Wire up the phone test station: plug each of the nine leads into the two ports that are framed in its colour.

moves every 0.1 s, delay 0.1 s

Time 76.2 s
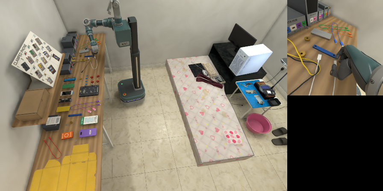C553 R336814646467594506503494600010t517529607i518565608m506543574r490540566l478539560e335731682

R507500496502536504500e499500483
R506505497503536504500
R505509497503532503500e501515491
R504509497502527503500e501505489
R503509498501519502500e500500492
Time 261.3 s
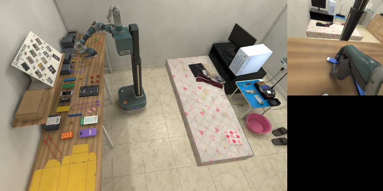C553 R333828674519590538594494467007t519531605i518562608m507544574r490540566l479539559e358743691

Ri501495500
Rt498500502i500500501
Rt499504500i501495498m500500499r500500499l500500499
Rt500509497i502490494m500500497r500500497l500500497
Rt500513495i502486492
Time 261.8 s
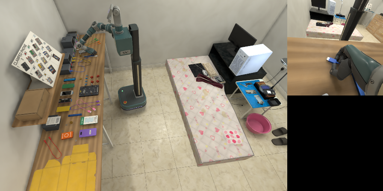C553 R333828674519590538594494467005t519532605i519560608m507544573r490540566l479539559e358743691

Rm500500497r500500497
Rt500513495i503486492m500500497r500500497l501501498
Rm500500497l501501498
Rm500500497r500500497l501501498
Rm500500497r500501497l500500498
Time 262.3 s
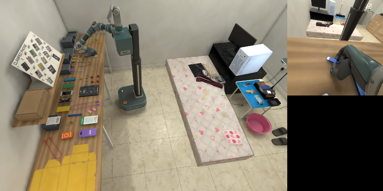C553 R333828674519590538594494467004t519533605i518559608m507544568r490540561l479540555e358743691

R504503504
R505503509m500500497r500501497l500500498
R506503514
R506503516500500498500
R505503517m500501499r500501499l500501499
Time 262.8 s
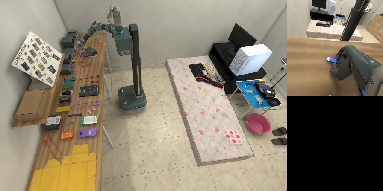C553 R335828678520590538594492468003t518534605i518560608m507544564r490541557l478541552e360742693

R505503516
R505503516
R505503513t500509496i502489495r500501499
R504503509t500503499i501496499r500500499
Rt500499500i500501500r500499500
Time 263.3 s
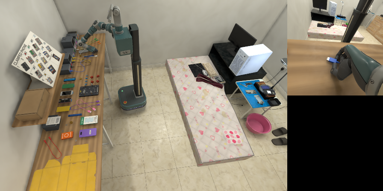C553 R336828684520590538594492468004t518534605i518560609m507545563r490542556l478542551e362742695

Rt501498500r500499501
Rt501497501i500501500
Rt500496502i499502500
Rt500494502i499504500
Rt500493502i499505500
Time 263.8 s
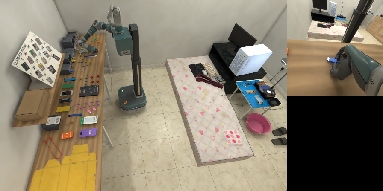C553 R336828684521590538594492468007t518532604i518563608m507545563r490541557l478542551e362742695

Rt500493502
Rt500493503i500503501
Rt499494503
Rt498496503i500499500m499499511r500499509l501498508
Rt499502501i501495498m499499509r500499507l501498507
Rt499507499i501490495m500500504r500500503l501499503
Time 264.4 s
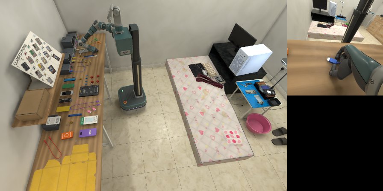C553 R336828684521590538594492468011t519529604i518566608m506543569r490540562l479540555e362742695

Rt500509498i502489495m500500497r500500497l500500498
Rt498496503i499504502m500500502r500500502l500500502
Rt498495504i499507503m500500502r500500502l500500502
Rt497494504i498508503r500500502l500500502
Rt497494504i499503501m500500502r500500502l500500501
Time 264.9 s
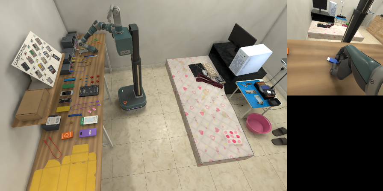C553 R336828684521590538594492468010t519530605i517567608m506544572r490540564l479540558e362742695

Rt497494504m500500503
Rt497494504i500499500m500500502
Rt496493504
hold
R501504500
R501507500500499500500t496493503
R501508500t499500502i501494500
Rt499500502
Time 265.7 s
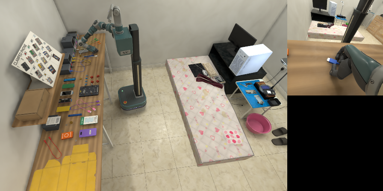C553 R336828684520590538595493468010t519530605i517566608m506543574r490540566l479539559e362742695

hold
Rt498501502i500495500
R503507500500499499500t498501502i500495500
Rt498499502i499500500
Rt498502500i501496498m500500499r500500499l500500499
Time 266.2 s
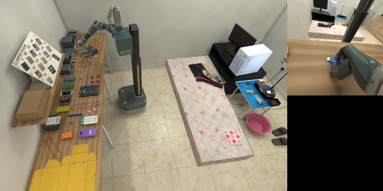C553 R335828684520590538595493469005t520532604i518560607m506543574r490540566l479539559e361742695

Rt498507498i501492496m500500497r500500497l500500497
Rt499511497i503488494
Ri502488494m500500497r500500497l501501497
R504506501t498511496i502486494m500500497r500500497l501501498
Rm500500497l501501498
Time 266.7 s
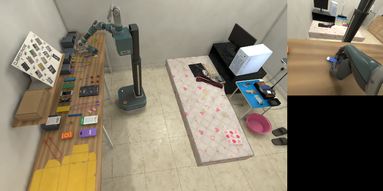C553 R335828684520590538595493469004t521533604i519560607m506543571r490540562l479540556e361742695

Rm500500497r500500497l500500498
hold
Rm500500497r500500497l500500498
R503505501t499515493i504483491m500500497l500501498
R503503501t499516493i504482490m500500497r499501498
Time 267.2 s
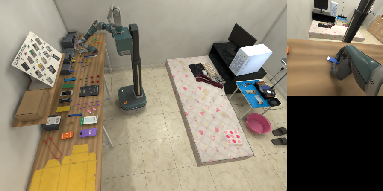C553 R335828684520590538595492469004t521533605i518560607m506544565r491540558l479541552e361742695

R502497501t499516492m500501498l500501499
R502489501i504482489l500501499
R500477500500498500500m500501499r500501499
R499463497500495500500t499513493i503486491m500501499
R498452496500491500500t498508496i502490494m500501498r500501499l500500499
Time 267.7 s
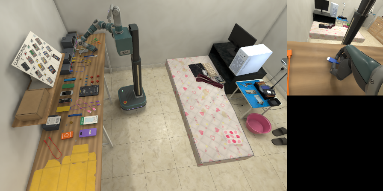C553 R335820684519590539596492472004t520533606i518560608m506545563r490541557l478542551e363738698

R497444496500486500500t498507497i501492495r500501499e504476508
R495441495500482500500t499509496i501490494e500469504
R494441492500480500500t500510495i503488493m500500501r500502499
R492442489500479499500t501513493i503485491e494453491
R489441486501479499500t501515491i503484489e490440482
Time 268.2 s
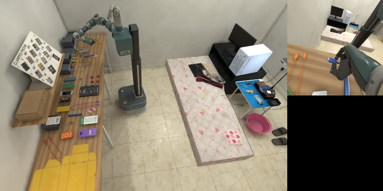C553 R330788681505591542599491507005t519533606i521560608m506546563r490543555l478542550e364722699

R485439483501478500500t502517490i502482488e490436475
R484441479501478500500e494442472
R483442478500477500500t501514492i501485490e497446470
R482444477500477500500t500509495i502489494m500500499e500450469
R485452476500477500500t500507496i501492495e503460473
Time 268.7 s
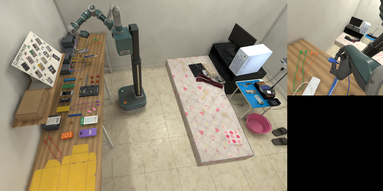C553 R321762671490591541591491541004t520534606i521560609m506546563r490544555l478542550e361692686

R491469477501478500500t500506497e502477482
R498492479501478500500
R507517481500478500500
R514537481500477500500
R519550482500477500500
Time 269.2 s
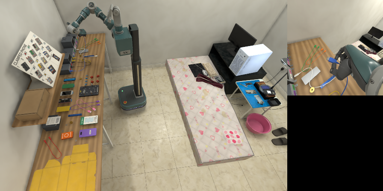C553 R321764660474591533564491576005t520533606i519560608m506546562r490544555l478542550e361687681

R518556482499478500500t500508496i501490495m500500501
R513558484499478500500t501511494i502488493r500500501e483530498
R503557487499477500500t501513493i503486492e483538500
R490554492500477500500t501514492i503485491e485543503
R477551495499478500500t501516491i501483489e489547506
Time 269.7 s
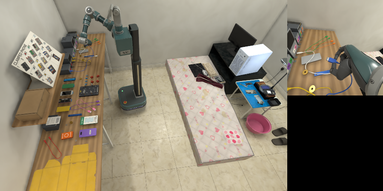C553 R321793653464591520529491595004t520533606i522559609m506546563r490544556l478542550e353703679

R466549497499478500500t502517490i499482487e494552512
R458546498499478501500i501482488e498553513
R453542499500478501500i503483488e500546509
R452536500500481501500
R455530499500485501500
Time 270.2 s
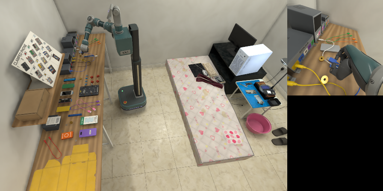C553 R301814652461592507497491600005t521533606i518559608m506546563r490544556l478542550e350726682

R461521498500490502500
R472515499500495501500e498516495
R483508500500498501500e499512497
R493503501
Rt501516490i504484490
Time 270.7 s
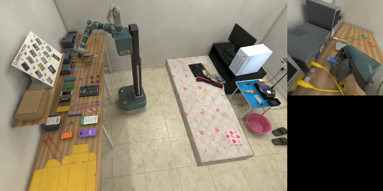C553 R288821651459591503487491599005t521533606i518559608m506546563r490544556l478542550e349731678

Rt500512493i503488493m500500499r499500499
Rt499507496i501492496
hold
hold
Rm500500501
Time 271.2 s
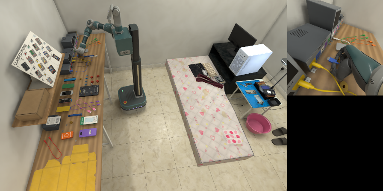C553 R288821651459591503487491599005t521533606i518560608m506545562r489543555l478542550e349731678

hold
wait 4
R498499499496499500500
R494499499492498500500
R490498499488496501500
R488498498486495501500
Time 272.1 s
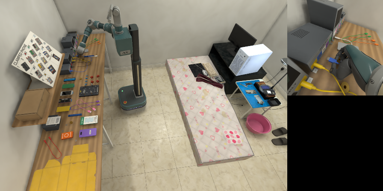C553 R285821651459591490483503599005t521533606i518560608m506546563r489543555l478542550e350731682

R489498498487496501500
R491498498490497501500t500507496
R496499498494499501500
hold
hold
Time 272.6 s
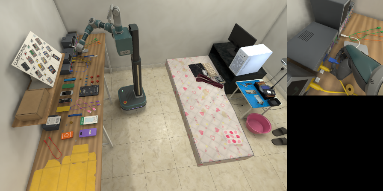C553 R282821650458588478480515597005t521533606i518560608m506546563r489543555l478542550e353731686

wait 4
R499499499500499500500
R497499499
R496499499
R496499499501501500500
R496499499501502500500
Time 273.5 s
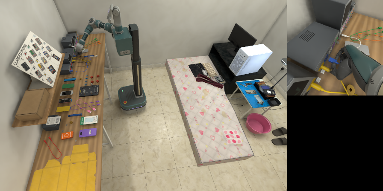C553 R280821650459588477480515597005t521533606i518560608m506546563r489543555l478542550e353731685

R497499498500503500500
Rt500509495i502490494
Rt500511494i502489493
Rt501513493i503487492
Rt501515492i503485491
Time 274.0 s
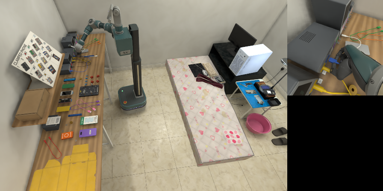C553 R279821649458588479483515597005t520533606i518560608m506546563r489543555l478542550e352731684

Rt502516491i504483490
Rt502517490i502482489
Rt502519489i503481488
Ri504481489
hold
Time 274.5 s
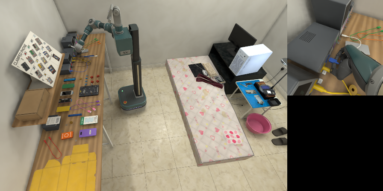C553 R279821649458588479483515597005t520533606i518560608m506546563r489543555l478542550e352731684

hold
R497498499502501501500t502522486i505479486l500500501
R495498498504503501500t503527481i506475481
R493498498504503501500t503528480i506474480
R492498498504503501500l501500500
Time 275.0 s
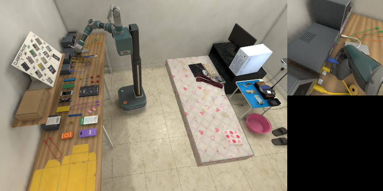C553 R279821649458589483485511598005t520533606i518560609m506546563r489543555l477542551e350732682

R493498499i507473479
hold
hold
hold
hold
Rt505528479
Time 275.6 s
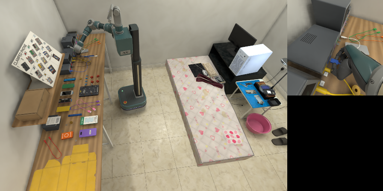C553 R278821649457589486487509599004t519534606i518560609m506546563r489543555l478542551e349732680

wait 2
R495499498500501500500
R493499498500503500500
R491498497500503501500
R490498497500503501500
R491498497
hold
